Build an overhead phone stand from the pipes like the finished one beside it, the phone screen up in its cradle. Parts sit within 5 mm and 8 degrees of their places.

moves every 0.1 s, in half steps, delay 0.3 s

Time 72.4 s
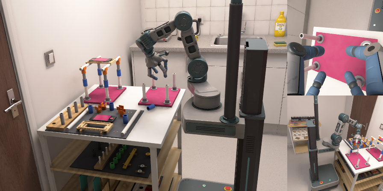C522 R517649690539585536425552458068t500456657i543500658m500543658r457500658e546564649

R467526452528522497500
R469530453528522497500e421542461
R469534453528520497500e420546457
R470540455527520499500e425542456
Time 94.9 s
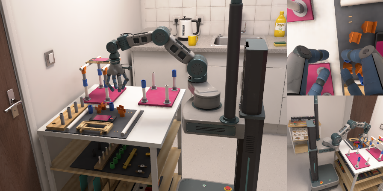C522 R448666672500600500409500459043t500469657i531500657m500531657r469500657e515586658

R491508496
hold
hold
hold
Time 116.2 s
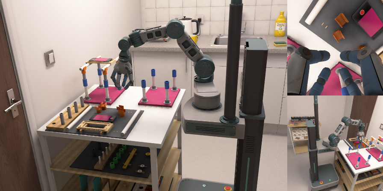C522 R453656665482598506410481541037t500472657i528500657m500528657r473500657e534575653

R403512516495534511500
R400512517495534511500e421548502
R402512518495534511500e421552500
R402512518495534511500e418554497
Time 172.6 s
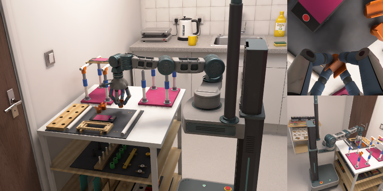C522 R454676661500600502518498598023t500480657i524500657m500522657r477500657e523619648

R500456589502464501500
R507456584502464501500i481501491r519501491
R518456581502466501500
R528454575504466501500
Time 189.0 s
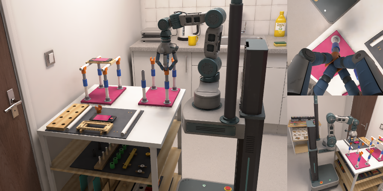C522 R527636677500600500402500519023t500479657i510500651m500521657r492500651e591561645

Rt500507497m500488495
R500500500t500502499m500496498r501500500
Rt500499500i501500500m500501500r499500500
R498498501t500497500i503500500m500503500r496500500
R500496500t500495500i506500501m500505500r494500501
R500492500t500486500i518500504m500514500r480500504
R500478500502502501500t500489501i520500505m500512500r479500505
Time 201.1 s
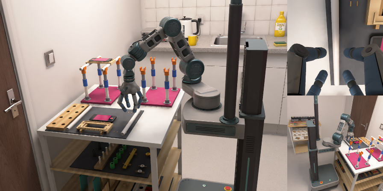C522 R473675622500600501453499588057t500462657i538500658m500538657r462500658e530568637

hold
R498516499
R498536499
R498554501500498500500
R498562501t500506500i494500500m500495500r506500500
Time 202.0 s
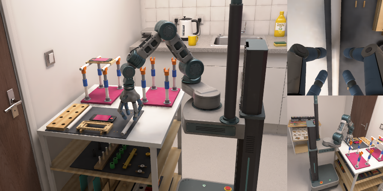C522 R473688621501600501451500587051t500465658i535500658m500535657r465500658e522573635

Rt500513494i480500490m500481491r521500490
Rt500519490i471500484m500472485r529500484
R500500500t500513494i478500489m500479490r521500489
hold
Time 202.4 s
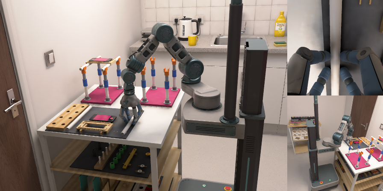C522 R473692621500600501451500587031t500475657i525500657m500525657r475500657e520574634

Ri479500489
Rm500480490
R500496500
R500482500
R501462502
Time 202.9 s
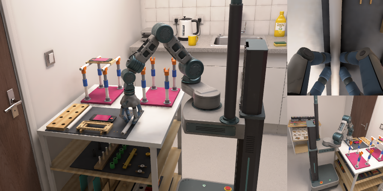C522 R473692621500600501451500587027t500478655i523500656m500523656r478500656e520575634

R509444513
R520432526
R534426544t500513494i477500487m500478488r522500488
R546422555t500515493i474500485m501475486r525500486
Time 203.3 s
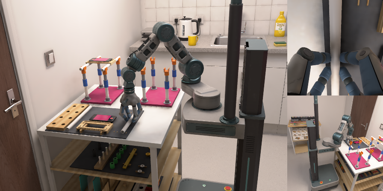C522 R473687621500600501451499587027t500478655i523500656m500523656r478500656e525571636

R550424563t500517492i471500483m501472484r528500484
R551426565501502498500t500518491i470500482m501471483r529500483
R551426567m501471483
R553426567
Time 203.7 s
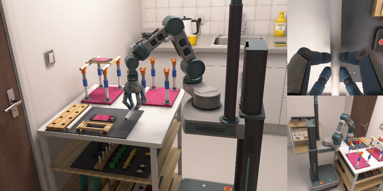C522 R481671631499600500451499587027t500478655i523500656m500523656r478500656e542564643

R553426567
R551426567
R551426567
R551428567
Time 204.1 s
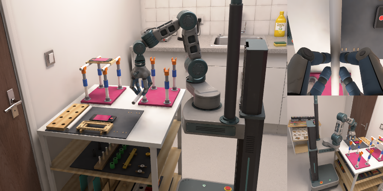C522 R491655646500600500452500588026t500478655i523500656m500523656r478500656e560561648

R553430567
R554432570
R557438575
R558446577e535498499
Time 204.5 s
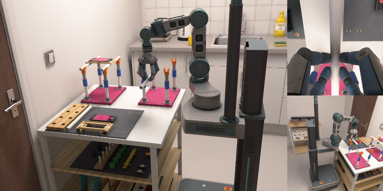C522 R502639660500600500452500588026t500478655i523500656m500523656r478500656e574561648

R561456582
R565468585501502498500
R565484585
R567498586
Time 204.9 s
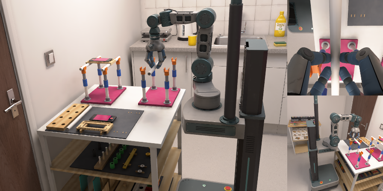C522 R515627676500600500452500588026t500478655i523500656m500523656r478500656e582560648

R565508583t500517491i470501482m501472482r528501483
R557514575i470501482m501472482r528501483
R538522553502500501500i470501482m501472482r528501483
R523524531i470501482m501472483r528501483
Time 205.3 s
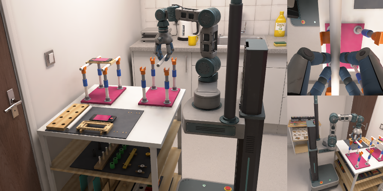C522 R529624694500600500453500588026t500478655i523500656m500523656r478500656e584560649

R509516513i470501482m501472483r529501483
Ri470501482m501472483r529501483
Ri470501482m501472483r529501483
Ri470501482m501472483r528501483
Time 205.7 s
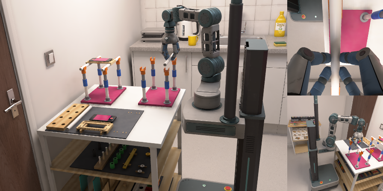C522 R536628704500600500453500588026t500478655i523500656m500523655r478500656e585561650

Rt500517492i470501482m502472483r529501483
Ri470501482m502472483r529501483
R500506500i470501482m502472483r529501483
R498520499500502500500i470501482m502472483r529501483
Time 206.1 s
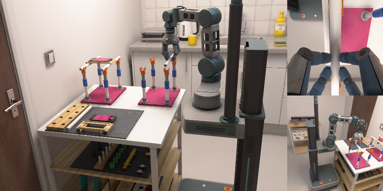C522 R536628704500600501453499588026t500478655i523500656m500523655r478500656e585561650

R498528499i470501482m502472483r528501483
R498526499i470501482m502472483r528501483
R500522500i470501482m502472483r528501483
R500520500i470501482m502472483r528501483
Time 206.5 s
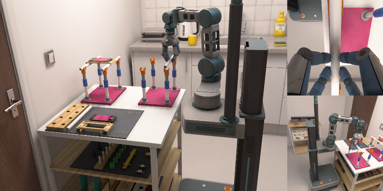C522 R536632704500600501454499589026t500478655i523500656m500523655r478500656e584561651

R500516500i470501482m502472483r528501483
Ri470501482m502472483r528501483
Ri470501482m502472483r528501483
Ri470501482m502472483r528501483
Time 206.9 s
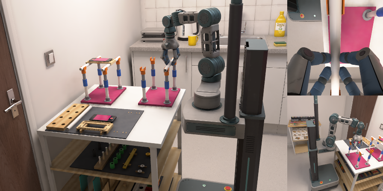C522 R536636704500600501454499589026t500478655i523500656m500523655r478500656e584561651

Ri470501482m502472483r528501483
Rt500509496i484501492m501485493r515501493
Rt500501500i500500499m500499500r500500499
Rt500498500i502500500m500502500r498500500
Rt500496500i504500500m500504500r496500500
R500500500t500489500i510500500m500511500r489500500
Rt500486501i513500501m500514501r486500501
Rm500511501
Rt500495501i505500501m500505501r495500501
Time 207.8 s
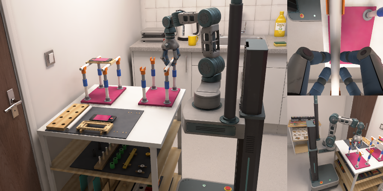C522 R536636704500600501454499589034t500474656i527500656m500527656r474500656e584561651

Rt500499501
R500498500
R500496500
R500496500
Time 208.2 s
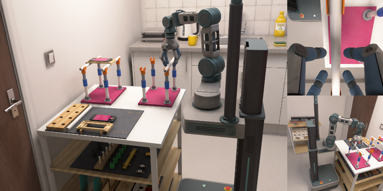C522 R536636704500600501454499589058t500462657i538500657m500538657r462500657e584561651

R500486500
R500470500504500501500
R489458493509500504500t500505500i495500500m500495500r504500500
R473456485516500508500
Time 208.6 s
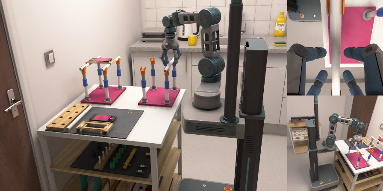C522 R536635704500600501454499589058t500462658i538500658m500538657r462500657e584561651

R456462478520500511500t500505500i495500500m500495500r505500500
R443476475521498516500t500505500i495500500m500495500r504500500
R427486471517498515500i496500500m500495500r504500500
R412488465507498512500t500503499i495500499m500495499r504500499
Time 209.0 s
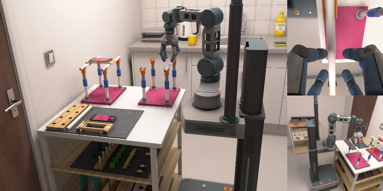C522 R531626702494599511454487588049t500467658i534500658m500534657r466500657e587560646

R399488461499498510500t500508497i487500496m500487496r513500496
R397490459497498510500t500501500i499500500m500499500r501500500
R397496459496498507500t500498501m500502501
R397502459495498505500i506500502r495500502e436500525
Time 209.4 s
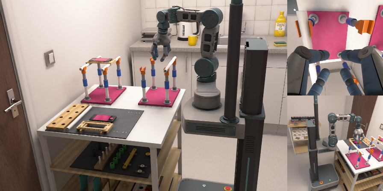C522 R512623695485597518455477586036t500472656i527500657m500527656r472500656e584561646

R397510461493498502500m500503501
R400516462489500501500
R399522461488498497500
R400530464489498493500
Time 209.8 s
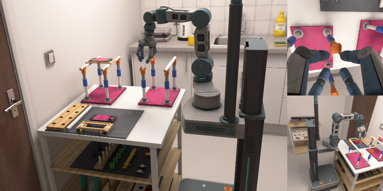C522 R491623686481597514454479586039t500470657i529500657m500528657r471500657e570561651

R402536464491498494500
R404542465493500496500
R406546463
R408550464499500504500
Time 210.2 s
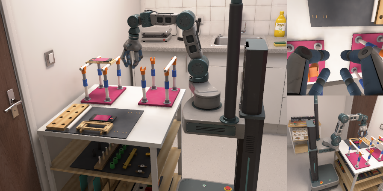C522 R469629677486599506453488587040t500470657i529500657m500529657r471500657e548564654

R408552464502498507500
R410552464502498507500
R410550464502500507500
R410550466502500507500e427540485
